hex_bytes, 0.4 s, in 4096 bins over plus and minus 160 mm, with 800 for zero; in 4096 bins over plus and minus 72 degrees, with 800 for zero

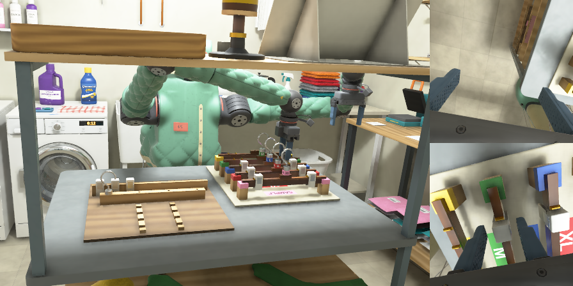R 292 414 1411, 0 100 0, 27 0 -96, 42. L 541 292 1504, 0 100 0, -97 0 -26, 110. Base. Camera 500, 1 26 97, 100 -5 0

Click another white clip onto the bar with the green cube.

6A38056A98008008009E57FD7FB801800800800000800800800
